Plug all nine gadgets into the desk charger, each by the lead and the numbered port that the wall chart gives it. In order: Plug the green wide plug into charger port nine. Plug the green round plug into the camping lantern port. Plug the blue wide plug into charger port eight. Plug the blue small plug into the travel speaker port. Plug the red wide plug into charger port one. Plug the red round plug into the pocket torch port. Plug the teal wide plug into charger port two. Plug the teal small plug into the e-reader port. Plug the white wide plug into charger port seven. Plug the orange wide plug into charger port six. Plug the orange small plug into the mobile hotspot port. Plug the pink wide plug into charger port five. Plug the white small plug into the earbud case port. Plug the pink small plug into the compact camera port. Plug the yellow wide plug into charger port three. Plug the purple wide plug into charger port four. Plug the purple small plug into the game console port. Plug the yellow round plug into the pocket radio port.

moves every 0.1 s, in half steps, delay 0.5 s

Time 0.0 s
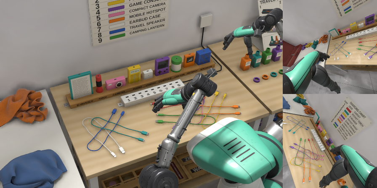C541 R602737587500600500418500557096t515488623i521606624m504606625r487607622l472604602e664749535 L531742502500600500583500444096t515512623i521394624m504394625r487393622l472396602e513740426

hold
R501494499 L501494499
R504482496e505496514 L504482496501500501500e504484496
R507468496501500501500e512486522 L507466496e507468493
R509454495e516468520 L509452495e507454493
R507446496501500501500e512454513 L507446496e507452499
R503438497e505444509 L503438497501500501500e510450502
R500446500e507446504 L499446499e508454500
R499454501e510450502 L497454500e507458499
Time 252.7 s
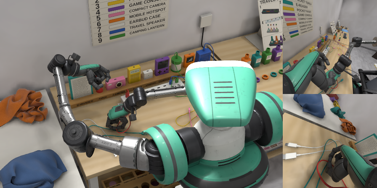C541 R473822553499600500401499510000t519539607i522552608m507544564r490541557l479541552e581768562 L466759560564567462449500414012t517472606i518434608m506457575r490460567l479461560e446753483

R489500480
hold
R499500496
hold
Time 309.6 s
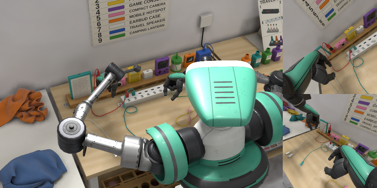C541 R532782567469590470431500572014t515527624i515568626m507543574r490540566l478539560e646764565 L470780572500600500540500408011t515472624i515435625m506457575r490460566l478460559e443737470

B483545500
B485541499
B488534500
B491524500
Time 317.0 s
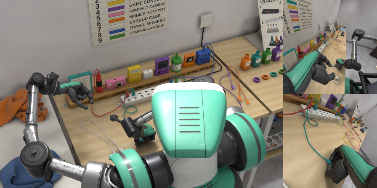C541 R503827539500600499561501579002t517533606i519558607m506543574r490540566l478539560e564752542 L449762535564567462448500415011t515472624i515435625m506457575r490460566l478460559e417746452

Rm500500497r500500497l500500498
Rm500500497r500501497l500500498
hold
Rm500500497r500501498l500501498
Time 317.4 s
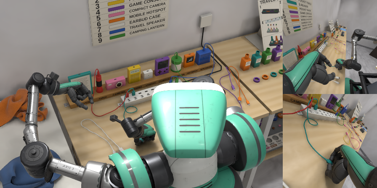C541 R503827539500600499561501579002t518534606i519558607m506543570r490540562l479539556e564752542 L449762535564567462448500415011t515472624i515435625m506457575r490460566l478460559e417746452

Rt500507497
R500500500t500508496i501492496m500501498r500501499
R500494500l500501499
R501480499t501509496i502491496m500501499r499501499
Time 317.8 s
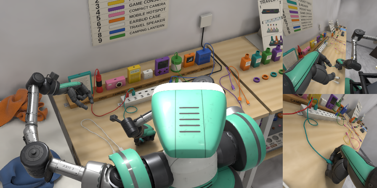C541 R503827539500600499561501580002t518534606i519558607m506543566r490540558l479539553e564752542 L449762535564567462448500415011t515472624i515435625m506457575r490460566l478460559e417746452

R501464499499500501500r499501499l500501499 L501498499
R500448500497498503500 L508498500
R499440501494496508500e524462508 L517498501
R497436503489492518500e541446511 L532498503
R497442503482488528500e562448514 L545496504
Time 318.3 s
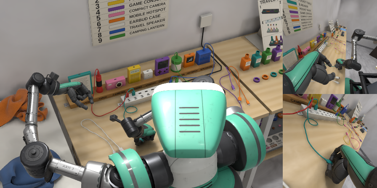C541 R503827539500600499561501580002t517534606i518558607m506544563r490541557l479541552e564752542 L449762535564567462448500415011t515472624i515435625m506457575r490460566l478460559e417746452

R496452504473482536500e582472514 L558494506
R496460507469478543500e603508514 L566494507
R494466508467476547500e610530510 L569494507
R494470508467476547500e605534501 L569494507
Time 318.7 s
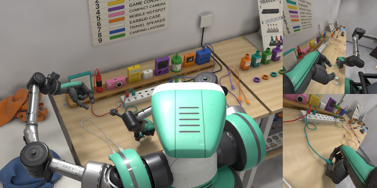C541 R502818539497600497559504580002t517534606i519557608m506545563r490542556l478542551e567747544 L451762535564567462448500415011t515472624i515435625m506457575r490460566l478460559e417746452

R491472508467476547500e598532494 L563496507
R490472507466476548500 L558500506
R491474505466476548500 L548510507
R490472507467476550500 L539516507
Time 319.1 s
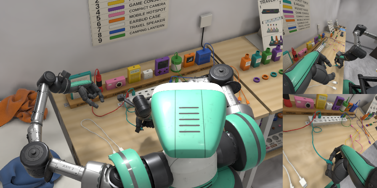C541 R500807539475595480546530584002t517534606i519557608m506545563r490542556l478542551e582741546 L462761536563567461448500415011t515472624i515435625m506457575r490460566l478460559e417746452

R488474505467476550500 L528524507
R488474505466476548500 L520530506
R486474505466476548500 L515532508
R486474505467478550500 L515532508e503504509
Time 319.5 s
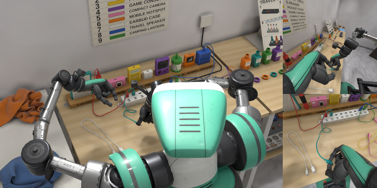C541 R498800539453575453517560578002t517534606i519557608m506545563r490542556l478542551e601748546 L475760537563567461448500415011t515472624i515435625m506457575r490460566l478460559e418746454

R486478505469480546500 L515528508
R487482504473482539500 L514522506
R490486501481486529500e486532494 L508516503
R494490500487492518500 L504512502
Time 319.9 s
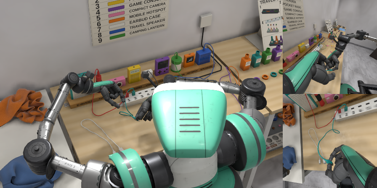C541 R495793540442543431482576562002t517534606i519557608m506545563r490542556l478542551e612757542 L481765539563567461448500415011t515472624i515435625m506457575r490460566l478460559e419747456

R499494499493496510500
hold
hold
hold
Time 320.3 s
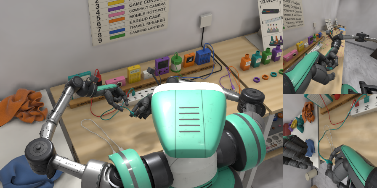C541 R492787540445510417451577541002t517534606i519557608m506545563r490542556l478542551e611767540 L484771540563567461448500415011t515472624i515435625m506457575r490460566l478460559e419749458

hold
hold
hold
B505498500
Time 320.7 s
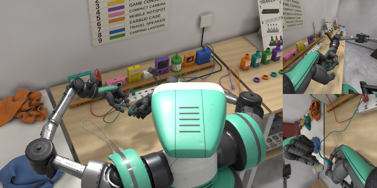C541 R492785540448500415443574535002t517534606i519557608m506545563r490542556l478542551e610770540 L485772541564567461448500415011t515472624i515435625m506457575r490460566l478460559e419749458

B514495500
B523491501
B527489501
B528489501
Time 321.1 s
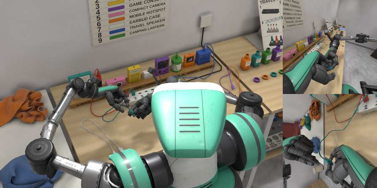C541 R492785540448500415443574535002t517534606i519557608m506545563r490542556l478542551e610770540 L485772541564567461448500415011t515472624i515435625m506457575r490460566l478460559e419749458

R500498500 B524491500
Rt503509496r500501500 B516494500
hold
hold
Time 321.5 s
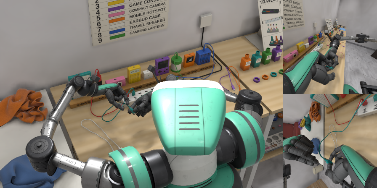C541 R491785545448500415443574535002t517534606i519557608m506545563r490542556l478542551e610770545 L485772545564567462448501414011t515472624i515435625m506457575r490460566l478460559e419749463

hold
hold
hold
hold
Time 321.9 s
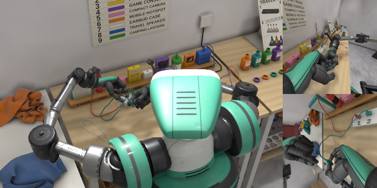C541 R491786557448499415443574534002t518534606i519557608m506545563r490542556l478542551e609770555 L484772557564567461448500414011t515472624i515435625m506457575r490460566l478460559e419749473

hold
hold
L504500502499500499500
L510504507497500497500
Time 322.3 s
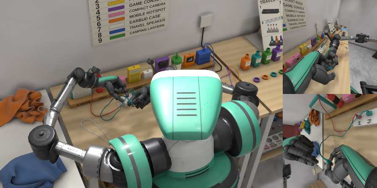C541 R491785556448500415443574535002t519534606i519557608m506545563r490543556l478542551e609770555 L484772556564567462448500414011t515472624i515435625m506457575r490460566l478460559e419749473

L518508513496500493500
L523512516495500491500
L521518516493500493500
L514524515495500494500
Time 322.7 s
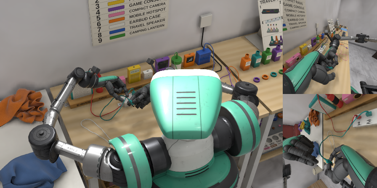C541 R491785556448500415443574535002t519534606i519557608m506545563r490543556l478542551e609770556 L484772556564567462448500414011t515472624i515435625m506457575r490460566l478460559e419749473

L507528510
L506528503
L504522499
L504518496
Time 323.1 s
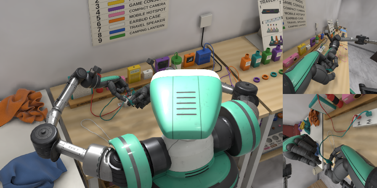C541 R491785556448500415443574535002t519534606i519557608m506545563r490543556l478542551e609770555 L487774559566563460448500414011t515472624i515435625m506457575r490460566l478460559e420751476

L504512496
L504508496
hold
L503502497
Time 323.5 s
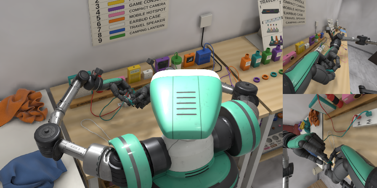C541 R491785556448500415443574535002t519534606i519557608m506545563r490543556l478542551e609770555 L489779561568560458448499415011t515472624i515435625m506457575r490460566l478460559e422754479

hold
hold
hold
L503498500504502504500t500498500i500502500
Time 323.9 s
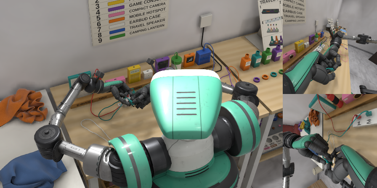C541 R491785556448500415443574535002t519534606i519557608m506545563r490543556l478542551e609770555 L490781560568560458448499414011t515472624i515435625m506457574r490460566l478460559e422755479

L506496500507504510500t500496500i500505500
L506496500505504509500
Lt500496500i500505500
Lt500497500i501505500
Lt500497500i501505500
Lt500496500i501505500
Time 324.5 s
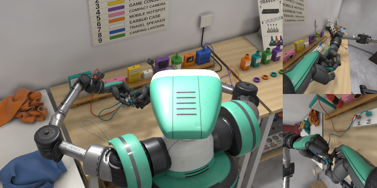C541 R491785556448500415443574535002t519534606i519557608m506545563r490543556l478542551e609770555 L490782560567561459448499415011t515472624i515435625m506457574r490460566l478460559e422755478

Li500506500
Lt500496500i500501499
Lt500496499i501506498
Lt500491497i502511496m500500498r500500498l501500499
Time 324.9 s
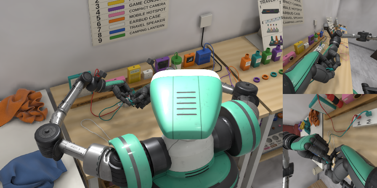C541 R491785556448500415443574535002t519534606i519557608m506545563r490543556l478542551e609770555 L491781560564565459446499416003t515467624i516441626m506457574r490460566l478460559e422754479

Lt501489497i502514496m500500497r500500497l501499497
Lm500500497r500500497
Lm500500497r500500497l501500498
Rt501507497i501493496 Lm500500497r500500497l500500498
